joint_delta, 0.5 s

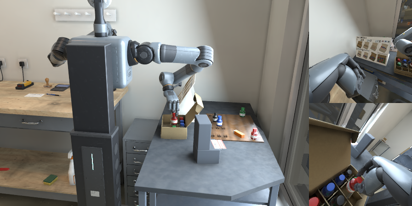R joints 3 91 -39 123 -100 102 15, 199 -364 129, -9 -5 -99, -92 -38 11, 8, tips 17 28 124, 25 60 125, 6 45 64, -14 43 57. L joints 52 47 -34 136 74 -86 54, 420 -17 396, -26 -19 -95, -78 62 9, 0, tips 24 -44 80, 23 -47 124, 6 -44 75, -13 -40 67. Torso joints 771. Base. Camera -1327 -502 723, 93 16 -33, 17 -99 0

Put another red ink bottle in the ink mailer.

R501421452432423481486492t503511497i499490496m500500500r500500500 L500500500501500500501500t500500500i500500500m500500500r500500500
